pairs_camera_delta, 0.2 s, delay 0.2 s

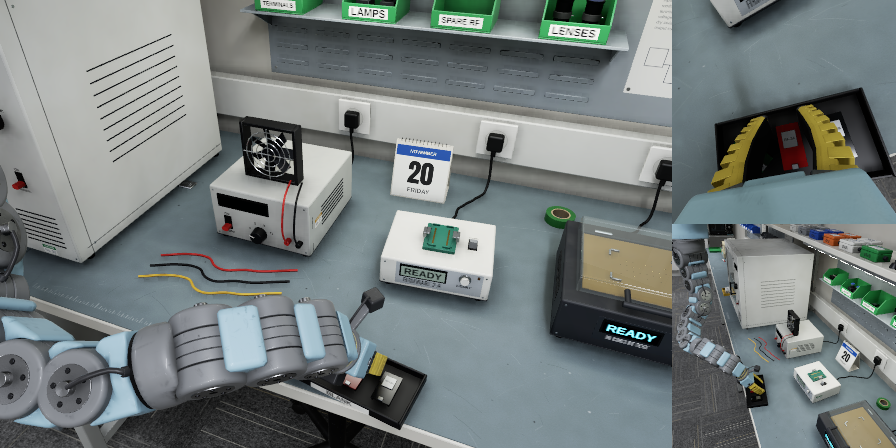R 43 212 826, 32 32 89, 86 29 -41, 37. Base. Camera 672, 0 -81 -58

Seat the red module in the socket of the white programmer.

position x=+0 y=+1 z=+0 rotation rx=-0.1 ry=+0.1 rz=+0.1 grip=-15 | base forward=+0 left=+0 turn_left=+0.0
